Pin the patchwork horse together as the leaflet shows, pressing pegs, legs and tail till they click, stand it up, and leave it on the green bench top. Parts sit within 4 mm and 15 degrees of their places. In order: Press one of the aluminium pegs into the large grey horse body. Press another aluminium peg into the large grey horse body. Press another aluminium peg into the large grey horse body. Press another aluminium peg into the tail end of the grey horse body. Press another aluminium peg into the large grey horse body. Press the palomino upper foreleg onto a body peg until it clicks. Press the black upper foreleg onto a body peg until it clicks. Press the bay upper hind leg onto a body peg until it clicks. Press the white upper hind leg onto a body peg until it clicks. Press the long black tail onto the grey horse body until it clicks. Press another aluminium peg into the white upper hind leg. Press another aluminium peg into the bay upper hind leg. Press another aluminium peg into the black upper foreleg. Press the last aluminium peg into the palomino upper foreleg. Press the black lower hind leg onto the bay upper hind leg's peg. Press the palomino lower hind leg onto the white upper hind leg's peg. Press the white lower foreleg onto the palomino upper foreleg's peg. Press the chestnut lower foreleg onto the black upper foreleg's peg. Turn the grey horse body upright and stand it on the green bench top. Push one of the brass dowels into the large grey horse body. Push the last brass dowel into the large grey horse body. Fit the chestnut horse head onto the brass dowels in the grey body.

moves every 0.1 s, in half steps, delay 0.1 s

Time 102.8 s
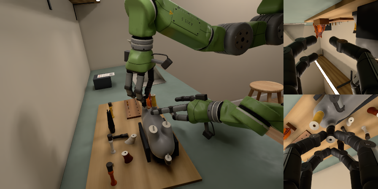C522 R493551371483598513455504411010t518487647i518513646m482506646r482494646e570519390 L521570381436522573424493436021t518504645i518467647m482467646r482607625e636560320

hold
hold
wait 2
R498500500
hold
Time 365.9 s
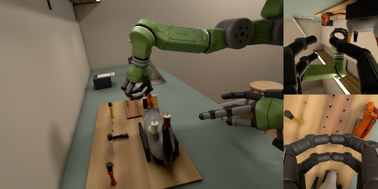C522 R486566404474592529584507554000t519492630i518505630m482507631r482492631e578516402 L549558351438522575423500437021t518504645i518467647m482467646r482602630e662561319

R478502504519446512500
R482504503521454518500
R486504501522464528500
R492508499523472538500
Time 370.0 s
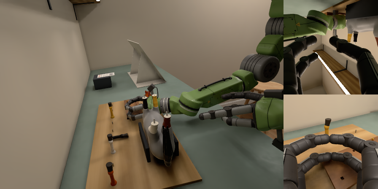C522 R476578403405511528528500596000t519492630i518505630m482507631r482492631e607550406 L549558351438522575423500437021t518504645i518467647m482467646r482602630e662561319

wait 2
R502500500
R502502500
R502502500
hold
R502500500
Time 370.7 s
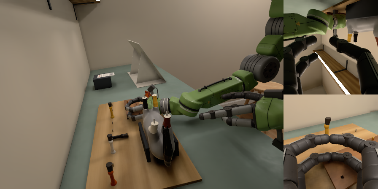C522 R476578403405511528528500596000t519492630i518505630m482507631r482492631e607551406 L549558351438522575423500437021t518504645i518467647m482467646r482602630e662561319

hold
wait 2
Rt500499500i500501500m500500499r500501499
Rt500495500i500506500m500505499r500496499
Rt500493501i500510501m500508500r500492500
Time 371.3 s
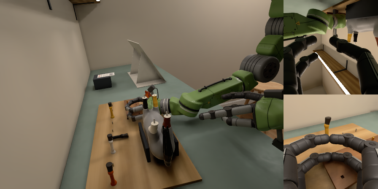C522 R476579403405511528528500596000t519491630i518506630m482507630r482492630e607551406 L549558351438522575423500437021t518504645i518467647m482467646r482602630e662561319

hold
hold
Ri500503500
hold
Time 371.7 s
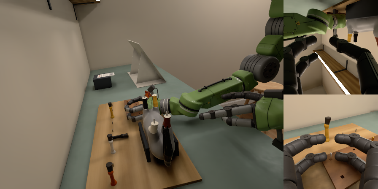C522 R476579403405511528528500596014t519485631i518515631m482515631r482485631e607551406 L549558351438522575423500437021t518504645i518467647m482467646r482602630e662561319

hold
hold
R502496500
hold
hold
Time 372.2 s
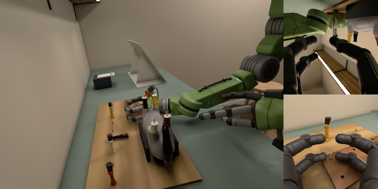C522 R476579403405511528528500596015t519485631i518516631m482515631r482485631e607551406 L549558351438522575423500437021t518504645i518467647m482467646r482602630e662561319

hold
R502492500
R502482500
R502474500
R502470500498500498500
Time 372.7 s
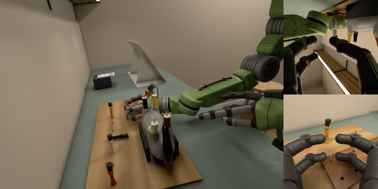C522 R477577403405512528528500596015t519485631i518516631m482515631r482485631e608550407 L549558351438522575423500437021t518504645i518467647m482467646r482602630e662561319

R500472502495502488500
R500474504494502477500
R500478504489502463500
R498480506484504453500
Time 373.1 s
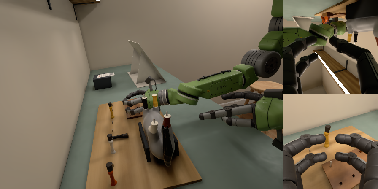C522 R476572403406521528529500596015t519485631i518516631m482515631r482485631e608545407 L549558351438522575423500437021t518504645i518467647m482467646r482602630e662561319

R496480506482504448500
R496482504482504446500
R496484502480504448500
R498486500478508452500e432454493
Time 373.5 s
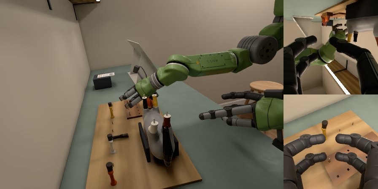C522 R476569405421555527533501595015t519485631i518516631m482515631r482485631e600531406 L549558351438522575423500437021t518504645i518467647m482467646r482602630e662561319

R498492500475518460500e432470493
R498496498472526468500e434472493
R500502496472534476500
R500504494469540482500
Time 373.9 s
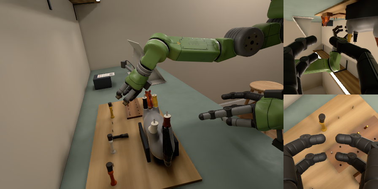C522 R475568404447582521547508588015t519485631i518516631m482515631r482485631e584522404 L549558351438522575423500437021t518504645i518467647m482467646r482602630e662561319

R503508492469542482500
R503508492469542484500 L502498502
R500510494469542484500 L497500512
R500510494469542484500 L492502525
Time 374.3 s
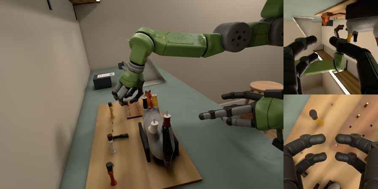C522 R476570402462591516571517569015t519485631i518516631m482515631r482485631e576518404 L549558351438522575423500437021t518504645i518467647m482467646r482602630e662561319

R500508494469542484500 L485504541
R500508494469542484500 L478504552
R500508494469542484500 L473506566
R502510494469542484500e467500515 L468508576500498500500e486502495
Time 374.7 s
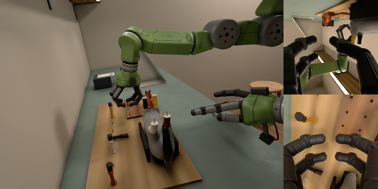C522 R476573401477597504590520538015t519485631i518516631m482515631r482485631e567515405 L545559359438522575423500437021t518504645i518467647m482467646r482602630e659561317

R502510494467542483500e471506518 L464508579e484500497
R502508494467544483500 L458508573e450500504
R502508494469542484500 L444510548
R502512496471540486500 L430510523
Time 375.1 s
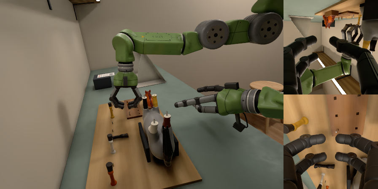C522 R476575399488598486599512503015t519485631i518516631m482515631r482485631e561515409 L537561375437522575423500436021t518504645i518467647m482467646r482602630e652561317

R502514494475534488500 L433508509
R502516496483524491500 L448506502
R502518498490512495500 L470508498
R504522498 L486510497
